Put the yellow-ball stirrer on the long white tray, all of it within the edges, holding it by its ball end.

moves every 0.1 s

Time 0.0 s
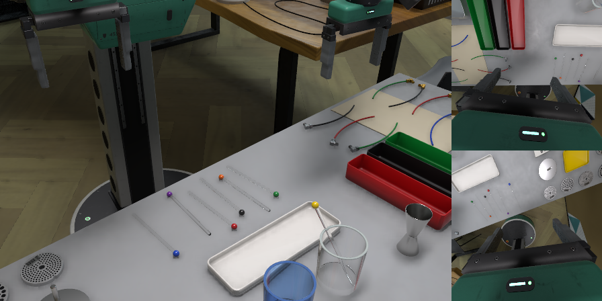C534 R446572411500600501413501451110e358531436 L557592458500600501413500451110e581548547

R499499501 L499499501500500500487
L497500494499498501500
L493502483498494502488
L488506471497490504500
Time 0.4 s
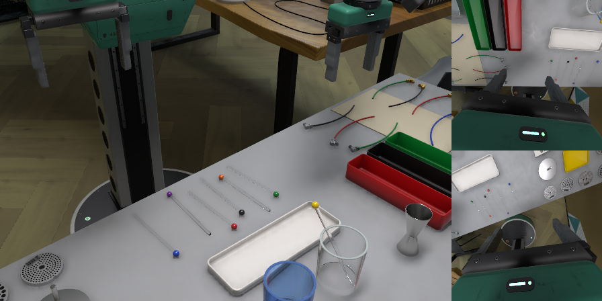C534 R446572411500600501413501451110e358531436 L555593453498600499416498446085e580548545

L484508460496487505487
L482509455495485506500
L482511456494485506487
L483512458494484506500e481510472
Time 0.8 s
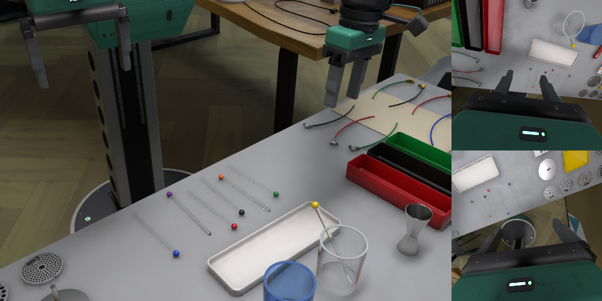C534 R446572410500600501413501451110e358531436 L548598434490599491430487430059e573552532

L484512460494484506488e480507472
R500499502 L485512461494484506500
L486513463494484506487
L486515464494484506500
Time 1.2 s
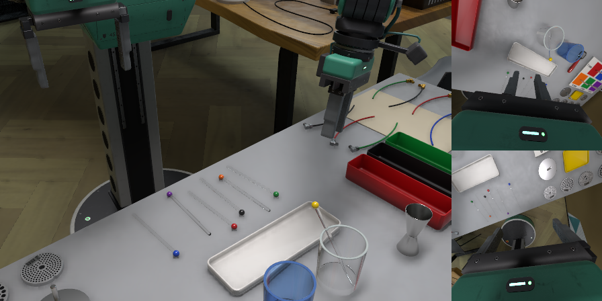C534 R446572411500600501413501451110e358531436 L541604417484597481450475417034e565556521

L487515466493484506500
L488516469493484506500
L489517471494485506500
L491515475495486506500
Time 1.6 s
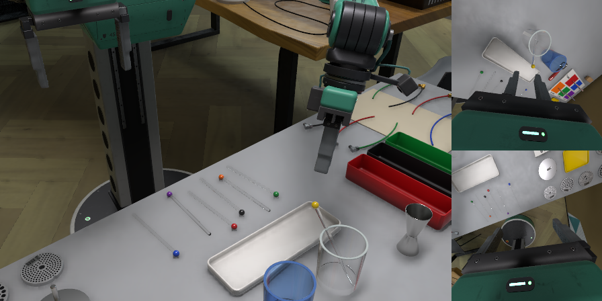C534 R446572411500600501413501451110e358531436 L536612403481593469473465410034e558562514

L493512482495489505500
L496507490497493503500
L499502497
L500499500499499500500
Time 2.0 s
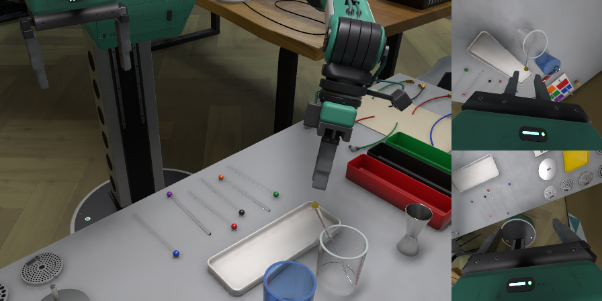C534 R446572411500600501413501451110e358531436 L535615399481592465482462409034e555565511

L500499502
hold
hold
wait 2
L500497503
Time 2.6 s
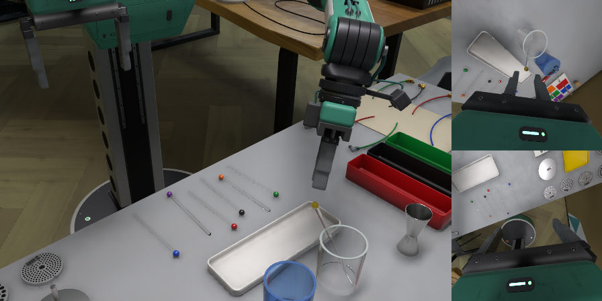C534 R446572411500600501413501451110e358531436 L535615399481591464482461410034e555565512

hold
hold
hold
L500508499
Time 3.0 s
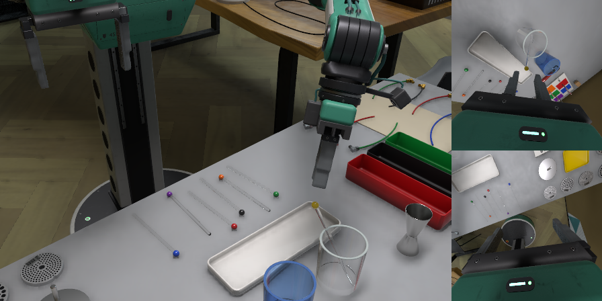C534 R446572411500600501413501451110e358531436 L535614399481591464482461410034e555565512

L500516496e490507492
L498520494
L497517494
L498513497
